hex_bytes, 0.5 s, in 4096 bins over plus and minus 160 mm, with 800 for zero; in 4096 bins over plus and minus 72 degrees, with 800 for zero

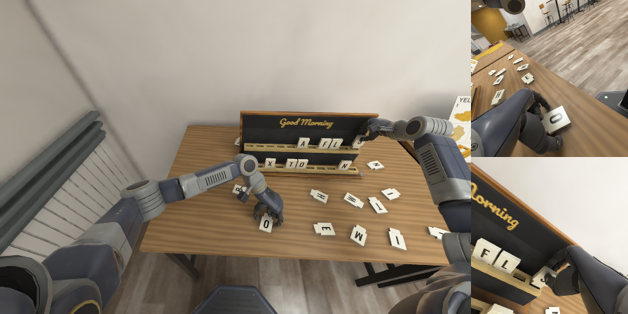R 517 448 526, 3 97 25, 13 -26 96, 5, tips 15 48 121, 22 67 126, 4 70 125, -10 40 66, -21 39 60. L 114 604 256, -8 97 -23, -94 0 33, 38, tips 16 -10 124, 15 -83 125, 7 -44 74, -10 -41 66, -21 -40 59. Base. Camera 1418, 0 72 69, 100 0 0

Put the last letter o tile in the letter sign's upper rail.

7FE7CE8F17F3803801FFF8008008008008008008008008008008008008008008008008008008008008009907E87FD80C8047FC80D800800800800800800800800800800800800
